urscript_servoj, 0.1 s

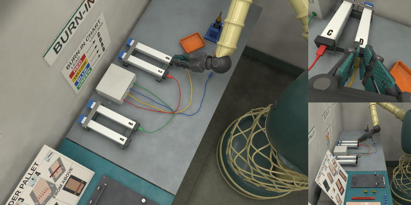R joints 123 27 51 135 41 76 124, 669 -51 73, 82 -5 -58, -6 -100 0, 12. Torso joints 472. Camera 490 598 1307, 15 -31 -94, -92 -40 -2
servoj([2.1518, 0.4767, 0.8874, 2.3573, 0.7224, 1.3292, 2.1651])
rq_move(228)
set_torso([0.472])

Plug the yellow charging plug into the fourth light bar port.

servoj([2.1489, 0.4779, 0.8845, 2.3423, 0.7181, 1.3191, 2.1570])
rq_move(255)
